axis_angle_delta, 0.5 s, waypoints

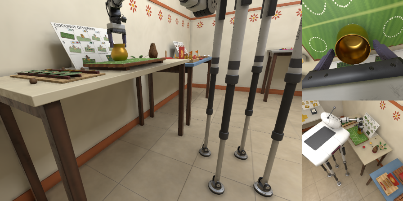R 742 -25 906, -1 0 -100, 40 92 0, 106. Base. Camera 409 907 866, 14 -93 -33, -99 -14 -5

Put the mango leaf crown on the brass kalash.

position: -0.1 -1.6 3.4; rotation: -0.05 0.06 1.00 1.0
base: 0.0 0.0 0.0
